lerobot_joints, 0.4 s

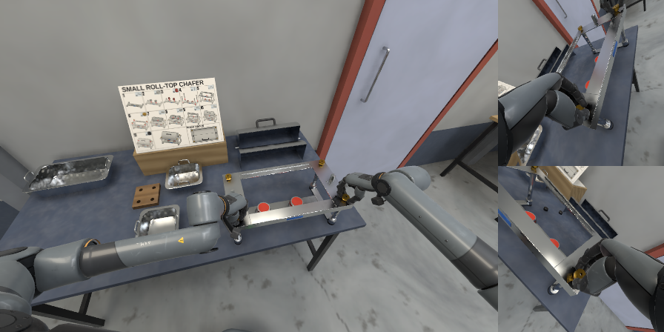R joints 17 55 -25 99 63 -53 -10, 589 -297 189, 0 1 -100, 82 57 0, 16, tips 17 32 123, 25 65 124, 6 64 124, -13 41 63. L joints 21 55 -59 128 15 -61 52, 455 85 190, 1 1 -100, -90 44 0, 9, tips 20 -37 121, 24 -57 121, 6 -67 124, -13 -41 58. Torso joints 803. Base. Camera 129 9 779, 70 8 -71, 12 -99 0
{"right_j1.pos": 16.7, "right_j2.pos": 54.9, "right_j3.pos": -25.2, "right_j4.pos": 99.1, "right_j5.pos": 62.9, "right_j6.pos": -53.1, "right_j7.pos": -10.1, "right_grip.pos": 17, "right_thumb_x.pos": 16.5, "right_thumb_y.pos": 31.6, "right_thumb_z.pos": 123.2, "right_index_x.pos": 25.1, "right_index_y.pos": 64.8, "right_index_z.pos": 124.4, "right_middle_x.pos": 5.6, "right_middle_y.pos": 64.4, "right_middle_z.pos": 124.4, "right_ring_x.pos": -13.2, "right_ring_y.pos": 40.6, "right_ring_z.pos": 63.0, "left_j1.pos": 20.8, "left_j2.pos": 54.6, "left_j3.pos": -59.3, "left_j4.pos": 127.8, "left_j5.pos": 14.8, "left_j6.pos": -61.0, "left_j7.pos": 51.7, "left_grip.pos": 9, "left_thumb_x.pos": 20.4, "left_thumb_y.pos": -36.6, "left_thumb_z.pos": 121.4, "left_index_x.pos": 24.4, "left_index_y.pos": -56.6, "left_index_z.pos": 121.1, "left_middle_x.pos": 5.6, "left_middle_y.pos": -66.6, "left_middle_z.pos": 124.3, "left_ring_x.pos": -13.4, "left_ring_y.pos": -41.1, "left_ring_z.pos": 58.4, "t1.pos": 802.5, "forward.pos": 0.0, "left.pos": 0.0, "turn_left.pos": 0.0}

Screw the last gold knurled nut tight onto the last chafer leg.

{"right_j1.pos": 15.7, "right_j2.pos": 54.2, "right_j3.pos": -25.2, "right_j4.pos": 100.1, "right_j5.pos": 58.2, "right_j6.pos": -52.3, "right_j7.pos": -4.0, "right_grip.pos": 2, "right_thumb_x.pos": 18.4, "right_thumb_y.pos": 50.7, "right_thumb_z.pos": 116.2, "right_index_x.pos": 24.1, "right_index_y.pos": 55.5, "right_index_z.pos": 121.3, "right_middle_x.pos": 5.6, "right_middle_y.pos": 55.0, "right_middle_z.pos": 120.3, "right_ring_x.pos": -13.2, "right_ring_y.pos": 40.6, "right_ring_z.pos": 59.0, "left_j1.pos": 21.8, "left_j2.pos": 56.3, "left_j3.pos": -59.3, "left_j4.pos": 127.6, "left_j5.pos": 18.3, "left_j6.pos": -58.0, "left_j7.pos": 47.7, "left_grip.pos": 0, "left_thumb_x.pos": 19.3, "left_thumb_y.pos": -56.9, "left_thumb_z.pos": 112.6, "left_index_x.pos": 24.0, "left_index_y.pos": -53.6, "left_index_z.pos": 120.2, "left_middle_x.pos": 5.6, "left_middle_y.pos": -50.1, "left_middle_z.pos": 117.7, "left_ring_x.pos": -13.3, "left_ring_y.pos": -41.6, "left_ring_z.pos": 57.3, "t1.pos": 802.5, "forward.pos": 0.0, "left.pos": 0.0, "turn_left.pos": 0.0}
